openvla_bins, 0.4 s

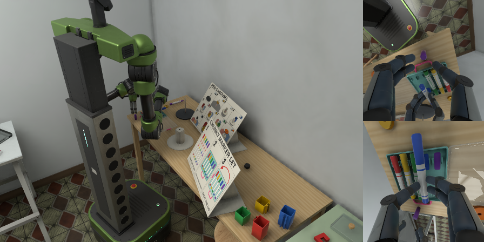R -183 -74 2111, -10 69 71, 50 65 -57, 10, tips 0 -14 145, 12 12 146, -12 13 146. L -321 -75 2075, 3 83 56, -5 -55 83, 34, tips 0 26 145, 12 -25 147, -12 -25 146. Base. Camera 1169, -3 -83 -56

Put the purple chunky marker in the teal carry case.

115 143 128 128 131 131 0 128 128 128 128 128 128 128 128 128 128 128 128 128 128 128 70 128 128 128 128 128 128 128 128 128 128 128 128
